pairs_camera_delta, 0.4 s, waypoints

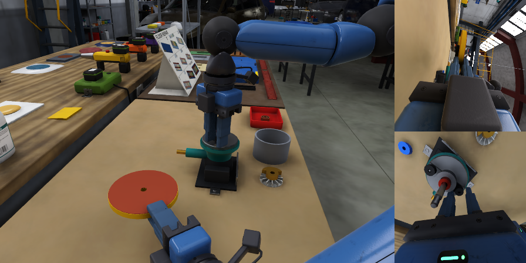R 44 16 634, -1 90 44, 65 34 -68, 28. L -65 135 449, -51 -39 76, 1 -89 -45, 10. Base. Camera 416, 1 -90 -44

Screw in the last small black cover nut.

R: position x=+5 y=+1 z=-3 rotation rx=+0.6 ry=-35.9 rz=-17.9 grip=-4 | L: position x=+0 y=+0 z=+0 rotation rx=+0.1 ry=+0.0 rz=+0.1 grip=-10 | base forward=+0 left=+0 turn_left=+0.0
